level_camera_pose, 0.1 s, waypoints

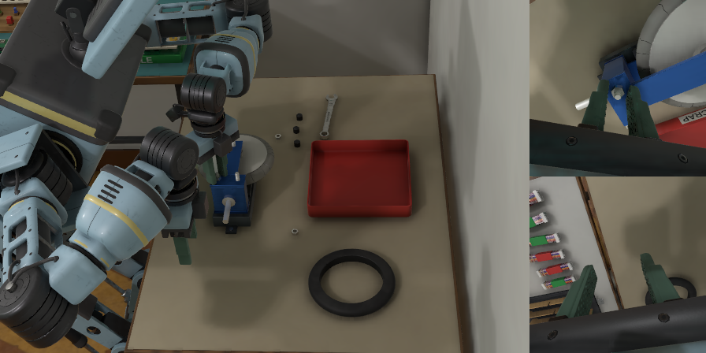R -227 1086 1064, -1 100 0, 9 0 100, 52. L -202 1195 1369, 0 100 0, 70 0 72, 22. Base. Camera 1322, -6 66 75, 100 9 0
R443772516499600500509500600052 L450799592500600500570500572022 B500500500

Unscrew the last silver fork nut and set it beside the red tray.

R443772516500600500509500600052 L450799592500600500575500566001
